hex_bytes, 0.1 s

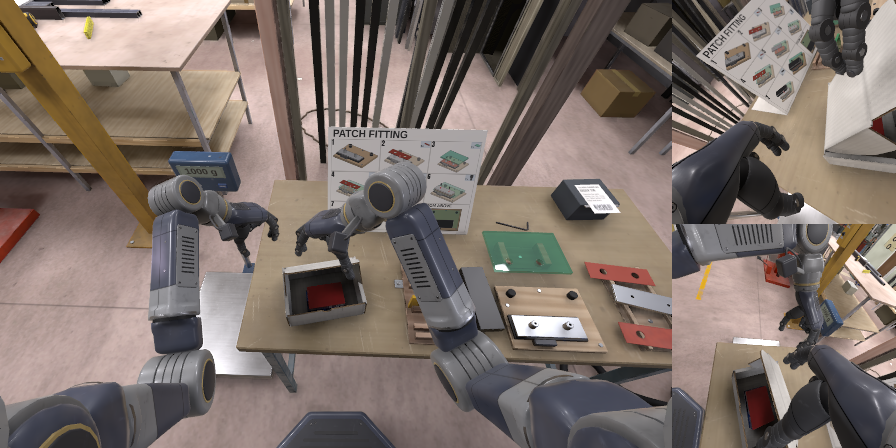R -22 515 307, -1 98 -19, -83 9 54, 96, tips 15 -12 123, 24 106 124, 6 106 125, -10 41 66, -22 39 60. L -183 600 407, 2 99 -11, -69 -6 -72, 60, tips 15 -9 124, 24 -84 126, 7 -84 126, -10 -40 66, -21 -39 59. Base. Head 0 52. Camera 1560, 0 79 61, 100 0 0

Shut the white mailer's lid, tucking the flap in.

80A80980B80A80D7E300080080080080080080080080080080080080080080080083077084C7F880F99B611800800800800800800800800800800800800800800800800800800800800
